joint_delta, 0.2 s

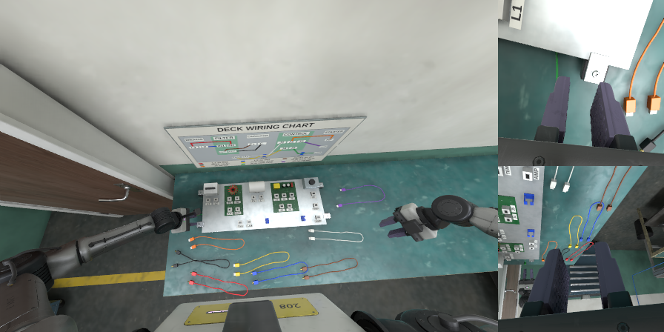R joints 12 104 -65 116 121 -48 54, 193 -483 290, -21 45 -87, -90 -43 0, 28. L joints 27 60 -85 108 50 -39 -30, 277 260 81, 3 -34 -94, -100 -8 0, 24. Torso joints 658. Base. Head -4 69. Camera 216 -4 901, 36 -2 -93, -6 -100 0

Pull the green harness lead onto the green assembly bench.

R500500500500501500499500 L511458498423537519468500 B500500500
